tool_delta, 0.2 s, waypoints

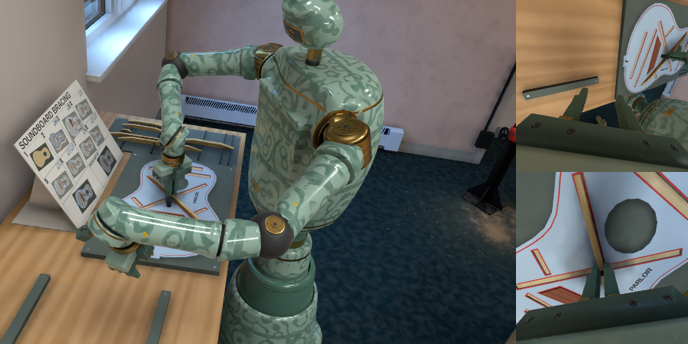R -138 907 1195, 1 100 1, 74 -1 67, 8. L -144 771 760, 15 89 44, 27 -46 85, 50. Base. Camera 940, 8 55 83, 99 -15 0

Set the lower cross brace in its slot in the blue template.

R500500500500500500515 L500500500 B500500500
